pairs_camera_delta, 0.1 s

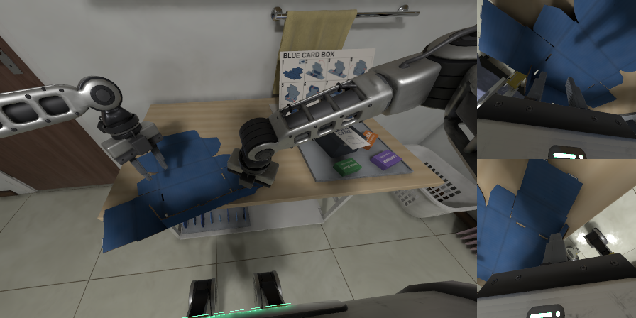R 30 68 469, -3 49 87, 92 36 -17, 0. L -228 31 444, 19 76 63, 61 -59 53, 39. Base. Head -6 49. Camera 473, 0 -66 -75

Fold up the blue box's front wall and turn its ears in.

R: position x=-15 y=+6 z=+13 rotation rx=-1.7 ry=-9.4 rz=-19.4 | L: position x=-17 y=-9 z=+5 rotation rx=-1.0 ry=-13.9 rz=-21.1 | base forward=+0 left=+0 turn_left=+0.0
